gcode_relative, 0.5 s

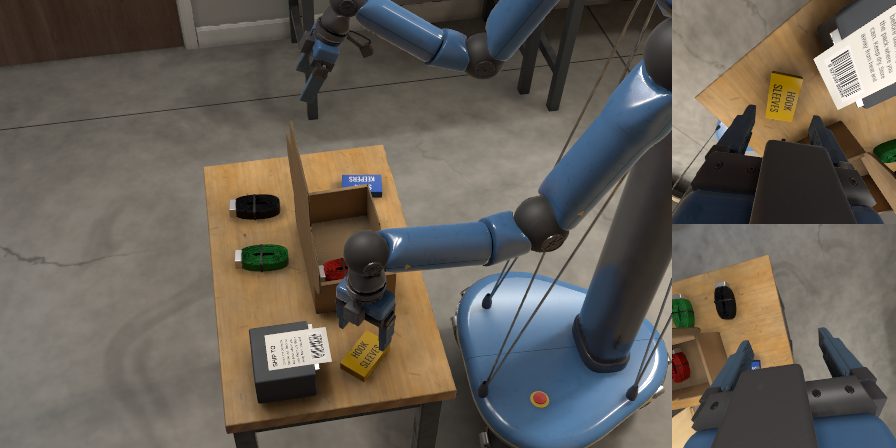R 617 -281 210, 42 0 -91, 0 -100 0, 94. L 561 302 90, 0 0 -100, 76 -65 0, 77. Base. Camera 687 1155 1351, -6 -66 -75, -99 11 -1

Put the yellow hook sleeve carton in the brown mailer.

T2 G91 G1 X0.2 Y0.1 Z-62.3
